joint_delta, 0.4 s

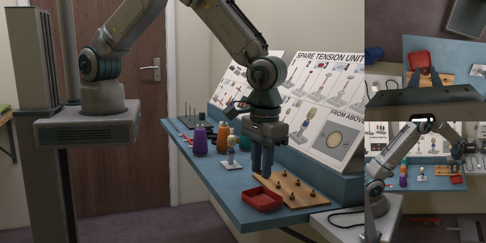R joints 43 49 1 88 -1 44 -62, 484 -389 79, 0 1 -100, -35 94 1, 26. Torso joints 557. Base. Camera 255 -1034 365, 7 97 -25, 100 -7 -1

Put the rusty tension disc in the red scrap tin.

R520541508464493493466474
